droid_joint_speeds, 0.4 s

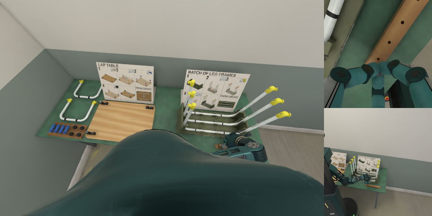R joints 90 21 91 38 -96 117, 147 -432 63, 0 -1 -100, -95 30 -1, 0, tips 0 -5 151, 7 4 152, -8 4 152. Torso joints 601. Base. Camera 95 -13 779, 48 -10 -87, -20 -98 0

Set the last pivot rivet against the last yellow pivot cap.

[-0.03, -0.01, 0.36, -0.13, -0.22, 0.18, 1.00, 0.000, 0.000, 0.000, 0.000, 0.000, 0.000, 0.000, 0.000, 0.000, 0.000, 0.000, 0.000, 0.000]
